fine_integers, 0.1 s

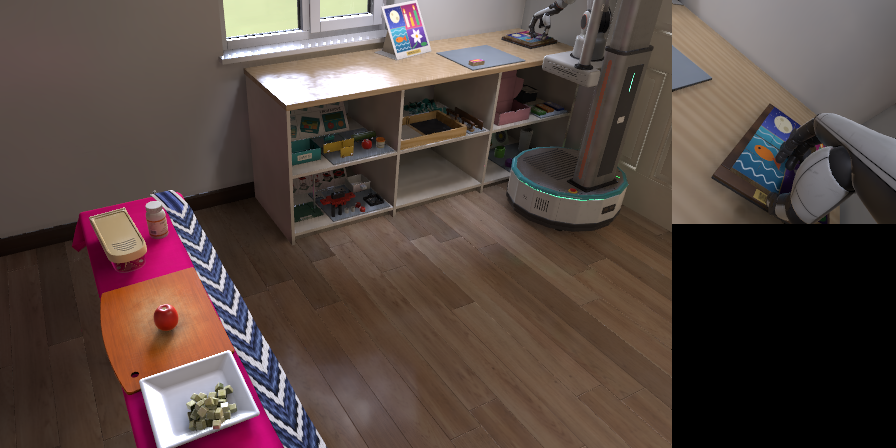R 571 -159 58, 0 2 -100, 100 9 0, 47, tips 21 32 177, 34 101 178, 9 101 178, -14 58 83, -31 58 75. Base. Camera -2009 2561 1005, 74 -39 -54, -46 -89 1
57094,-15884,5817,-21137,-23094,-207,4733,2060,3245,17662,3350,10115,17822,881,10100,17771,-1415,5827,8313,-3102,5777,7512,0,0,0

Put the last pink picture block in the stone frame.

57042,-15721,6637,-21134,-23095,-206,5010,2160,3045,17662,3348,10182,17818,878,10235,17774,-1415,5727,8813,-3102,5677,8012,5,2,4
